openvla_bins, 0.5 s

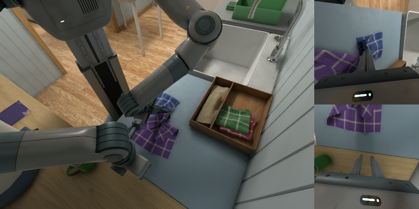R -68 230 549, 11 58 81, 83 40 -40, 30. L 10 20 784, 41 7 91, 39 -92 -10, 2. Base. Camera 669, -11 -58 -81

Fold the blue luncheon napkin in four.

128 128 128 128 128 128 60 130 128 128 128 128 128 2 128 128 128
